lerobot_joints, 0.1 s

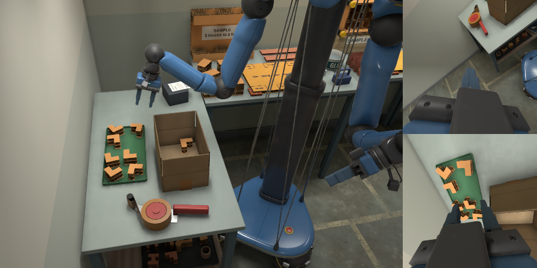R joints 59 9 118 3 -113 93, 309 -576 228, 17 -19 -97, -47 85 -25, 45. L joints 19 12 122 54 -112 -93, 505 189 338, 36 -67 -65, -85 5 -52, 0. Torso joints 789. Base. Camera 1234 98 1048, -69 -30 -66, -43 90 3
{"right_j1.pos": 59.0, "right_j2.pos": 9.3, "right_j3.pos": 117.8, "right_j4.pos": 2.9, "right_j5.pos": -112.5, "right_j6.pos": 92.9, "right_grip.pos": 48, "left_j1.pos": 19.5, "left_j2.pos": 12.4, "left_j3.pos": 121.9, "left_j4.pos": 54.2, "left_j5.pos": -111.9, "left_j6.pos": -93.0, "left_grip.pos": 0, "t1.pos": 789.4, "forward.pos": 0.0, "left.pos": 0.0, "turn_left.pos": 0.0}

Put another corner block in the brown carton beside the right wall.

{"right_j1.pos": 60.5, "right_j2.pos": 13.0, "right_j3.pos": 105.7, "right_j4.pos": 2.1, "right_j5.pos": -111.8, "right_j6.pos": 92.5, "right_grip.pos": 48, "left_j1.pos": 19.5, "left_j2.pos": 12.4, "left_j3.pos": 121.9, "left_j4.pos": 54.2, "left_j5.pos": -111.9, "left_j6.pos": -93.0, "left_grip.pos": 0, "t1.pos": 789.4, "forward.pos": 0.0, "left.pos": 0.0, "turn_left.pos": 0.0}
